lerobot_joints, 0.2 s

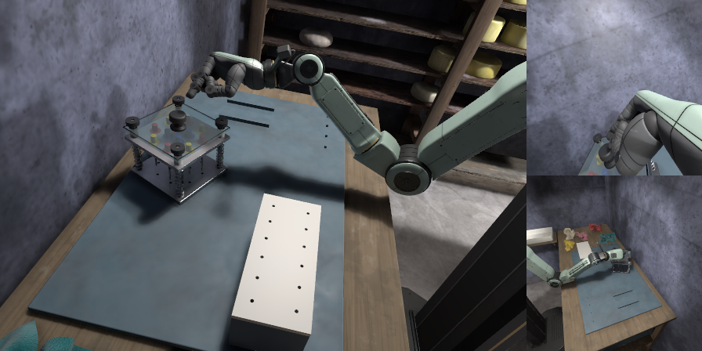R joints 13 20 106 31 -56 39, 773 -8 1101, 57 68 -45, 81 -55 20, 0, tips 27 52 97, 23 58 149, 8 52 90, -14 48 80. Torso joints 646. Base. Camera 547 664 1493, 5 -75 -66, -98 -17 12
{"j1.pos": 13.1, "j2.pos": 20.0, "j3.pos": 106.5, "j4.pos": 30.7, "j5.pos": -56.0, "j6.pos": 38.5, "grip.pos": 0, "thumb_x.pos": 27.3, "thumb_y.pos": 52.4, "thumb_z.pos": 96.6, "index_x.pos": 23.5, "index_y.pos": 57.5, "index_z.pos": 149.0, "middle_x.pos": 7.6, "middle_y.pos": 52.4, "middle_z.pos": 89.7, "ring_x.pos": -13.5, "ring_y.pos": 48.5, "ring_z.pos": 80.1, "t1.pos": 646.3, "forward.pos": 0.0, "left.pos": 0.0, "turn_left.pos": 0.0}

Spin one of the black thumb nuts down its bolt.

{"j1.pos": 11.8, "j2.pos": 24.5, "j3.pos": 102.9, "j4.pos": 27.2, "j5.pos": -59.6, "j6.pos": 33.2, "grip.pos": 0, "thumb_x.pos": 27.3, "thumb_y.pos": 52.8, "thumb_z.pos": 96.3, "index_x.pos": 23.4, "index_y.pos": 57.8, "index_z.pos": 149.3, "middle_x.pos": 7.8, "middle_y.pos": 52.4, "middle_z.pos": 90.1, "ring_x.pos": -13.6, "ring_y.pos": 48.5, "ring_z.pos": 80.0, "t1.pos": 646.4, "forward.pos": 0.0, "left.pos": 0.0, "turn_left.pos": 0.0}
